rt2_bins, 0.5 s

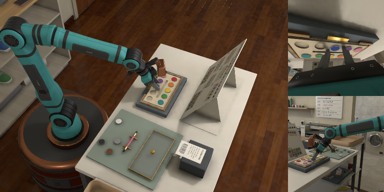R 432 393 52, 32 44 -84, -81 58 0, 38. Camera 1304 -408 1328, -51 41 -76, 63 78 0

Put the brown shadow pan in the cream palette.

0 135 109 147 129 128 119 166
